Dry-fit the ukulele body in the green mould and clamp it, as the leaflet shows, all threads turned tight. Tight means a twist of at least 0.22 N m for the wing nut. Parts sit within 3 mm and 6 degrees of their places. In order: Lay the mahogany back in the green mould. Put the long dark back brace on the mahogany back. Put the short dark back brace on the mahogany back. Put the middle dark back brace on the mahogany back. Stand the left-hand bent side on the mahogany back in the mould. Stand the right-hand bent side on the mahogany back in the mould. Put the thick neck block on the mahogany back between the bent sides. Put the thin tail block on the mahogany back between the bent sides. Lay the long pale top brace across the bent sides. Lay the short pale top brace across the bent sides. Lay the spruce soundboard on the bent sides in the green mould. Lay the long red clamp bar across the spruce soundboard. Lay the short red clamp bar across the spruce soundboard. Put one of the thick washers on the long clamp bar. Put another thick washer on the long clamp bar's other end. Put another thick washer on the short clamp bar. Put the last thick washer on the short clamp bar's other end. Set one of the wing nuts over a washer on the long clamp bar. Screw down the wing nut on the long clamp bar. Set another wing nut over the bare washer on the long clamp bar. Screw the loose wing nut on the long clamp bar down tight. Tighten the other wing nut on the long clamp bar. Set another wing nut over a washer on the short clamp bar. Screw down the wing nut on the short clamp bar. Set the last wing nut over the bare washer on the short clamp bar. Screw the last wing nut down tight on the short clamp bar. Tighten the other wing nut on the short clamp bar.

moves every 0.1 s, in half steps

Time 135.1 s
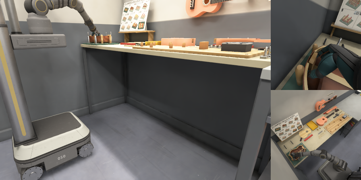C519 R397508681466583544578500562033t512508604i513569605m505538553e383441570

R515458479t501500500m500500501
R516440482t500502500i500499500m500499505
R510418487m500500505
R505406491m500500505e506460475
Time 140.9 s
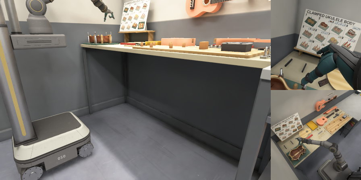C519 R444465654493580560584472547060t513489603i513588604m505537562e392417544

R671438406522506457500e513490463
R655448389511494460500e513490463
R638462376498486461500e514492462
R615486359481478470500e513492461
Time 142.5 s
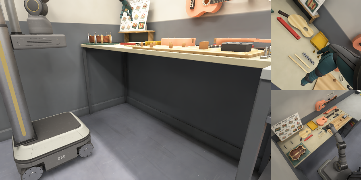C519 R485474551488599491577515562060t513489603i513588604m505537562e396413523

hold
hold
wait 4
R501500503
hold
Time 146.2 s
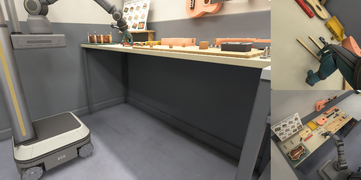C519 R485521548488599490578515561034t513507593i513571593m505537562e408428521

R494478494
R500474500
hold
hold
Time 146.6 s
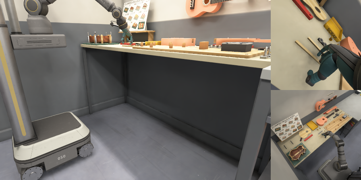C519 R484518548488599490578515561034t513507593i513571593m505537562e407425521

hold
hold
hold
R510484506507498493500t500506498i500494498
R518472513512496484500t501512498i501489498
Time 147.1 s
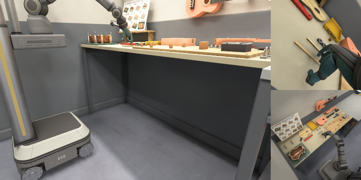C519 R485517548490599492578513562030t513510592i513568592m505537562e407425521

R524464517516496482500t501512498i501489499
R523466516516496482500i501490500
R517476511510498487500t501507500i501495500
Rt500502500i500499499
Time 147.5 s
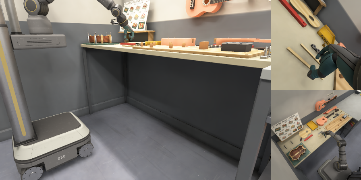C519 R489512551499600499577501564013t514521591i514557592m505537562e406424516

R503494502502500497500t500499499i501495498m500500499
Rt500497500i500497500m500500501
Rt500502500
Rm500500501
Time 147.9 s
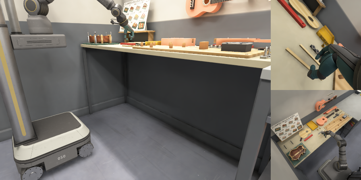C519 R489511551500600500577500564012t514521591i514555592m505536563e406424516

R500508500t500507498i501494498m500500498
R499522502t500501500i500499500m500500499
R499538502t501500500i500501500
R499554502t500499501m500500501
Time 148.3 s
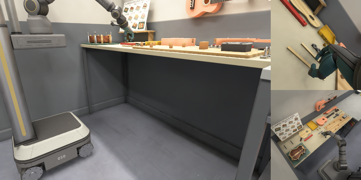C519 R489515551500600500577500564008t514524590i515553591m505536562e407425515

R500556500
R500548500501498498500i500501500
R500534500
hold
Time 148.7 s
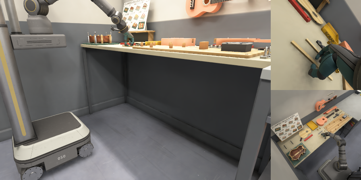C519 R489523551501600500577500564009t514524591i515555591m505536562e410430514

R500508500500500500500
hold
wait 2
Rt500505500i500495501
hold
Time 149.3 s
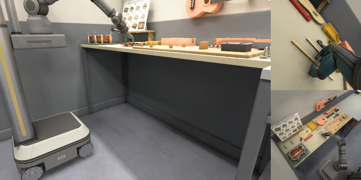C519 R489523551501600500577500564008t514525591i515554592m505536562e410431514

Ri500495500
Ri501495500
Ri501495500
Rt500502500i500495500
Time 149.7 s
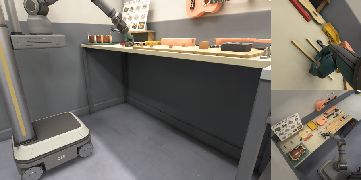C519 R489523551501600500577500564001t514529591i516548592m505536562e410431514

Rt501499499i500500499
Rt501502498i500498498m500500499
Rt501503498m500500497
Ri500497499
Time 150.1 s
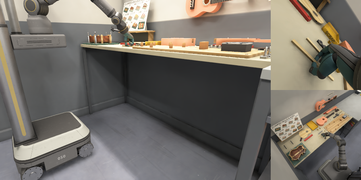C519 R489523551500600500577500564000t515529590i516547591m505536561e410431514

R500492500t500503499m500500497
R500482500i501497499m500500497
R495464504500498500500t500503499
R487446513499494502500m500500497
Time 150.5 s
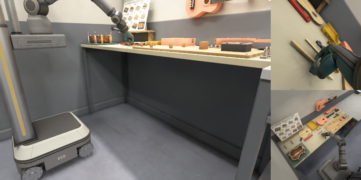C519 R489521551501600500577500564000t515529590i516546591m505536557e409429514

R469434530499486502500i500496499
R448432550496476502500
R425440571495468504500t500504499m500501498
R410448585493460503500
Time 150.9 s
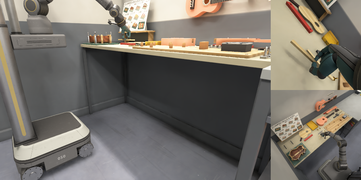C519 R482511558500600498569501572000t514529590i516546592m505537555e404421516

R403458593493456503500
R398464597493454503500
R398468597492454505500
R397470599492454505500
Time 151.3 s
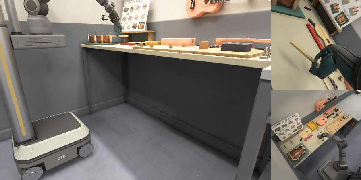C519 R466504573499600494549505587000t514529590i516546592m505538554e398414520

R397470599493454503500
R396470600493454503500
R395470597493454500500
R395472597493454500500
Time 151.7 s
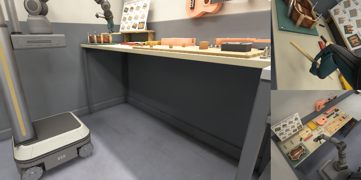C519 R452500587500600491528509595000t514529590i516546592m505538554e393411526

R395472597493454500500
R397472599493454500500
R396472600493454500500
R395472597493454500500
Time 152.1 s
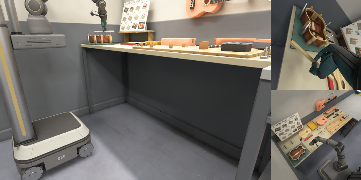C519 R435496603503599486503513599000t514529590i516546592m505538554e389410533

R395472597494452499500
R395472597494452499500
R395472597494454499500
R395472597492454497500
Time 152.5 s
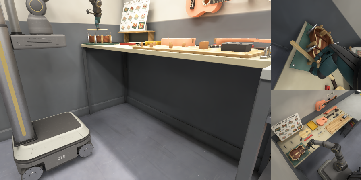C519 R416491622508598484474518595000t514529590i516546592m505538554e387411541

R393472596493454496500
R395472595496454495500
R404474587496458495500
R420478573498464496500
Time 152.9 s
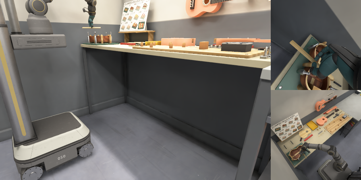C519 R399486637515597483451522584000t514529590i516546592m505538554e384417552

R444486552497474498500
R468492529
hold
hold
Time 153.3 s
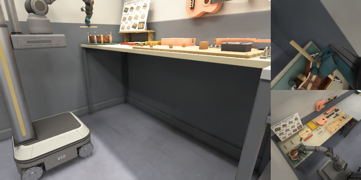C519 R392485644518597483442524578000t514529590i516546592m505538554e382421558

hold
hold
Rt501503499i501496497
hold
R504496498
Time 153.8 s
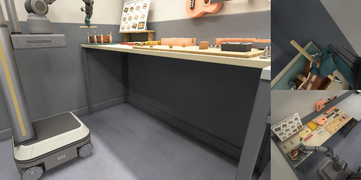C519 R392484644518597483442524578000t514529591i516546592m505538554e382421558

hold
hold
hold
hold
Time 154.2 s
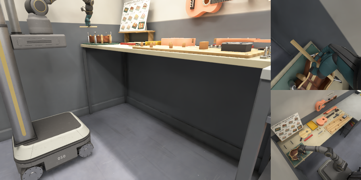C519 R392484644518597483442524578000t515529591i516546591m505538554e382421558

B504502500
B515506500
B530512500
R505504503 B542518499
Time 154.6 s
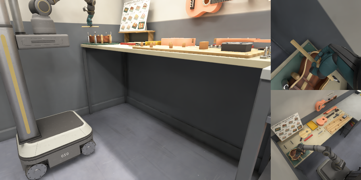C519 R397484652518597484442524578000t515529591i516546591m505538554e385421564

B547520499
B544519499
B536515500
B523510500
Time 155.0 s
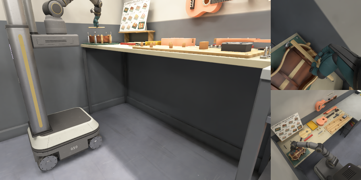C519 R406485669518597483442524578000t515529591i516546591m505538554e395421582

hold
hold
hold
hold
